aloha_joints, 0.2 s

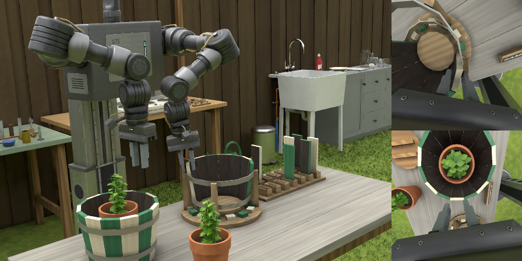R joints 102 40 -118 117 -67 -1 -105, 460 -281 277, 1 1 -100, -100 0 -1, 30. L joints 90 -11 -123 104 -66 -11 -24, 389 8 177, 10 10 -99, -74 -65 -14, 24. Torso joints 894. Base. Camera 1523 -1237 684, -64 73 -22, 76 65 -4
[1.576, -0.194, -2.139, 1.820, -1.147, -0.183, -0.425, 0.22, 1.788, 0.697, -2.066, 2.047, -1.174, -0.017, -1.831, 0.27, 0.894, 0.000, 0.000, 0.000]

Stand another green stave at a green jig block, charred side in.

[1.612, -0.190, -2.109, 1.860, -1.168, -0.160, -0.395, 0.22, 1.788, 0.697, -2.066, 2.048, -1.174, -0.018, -1.830, 0.27, 0.894, 0.000, 0.000, 0.000]
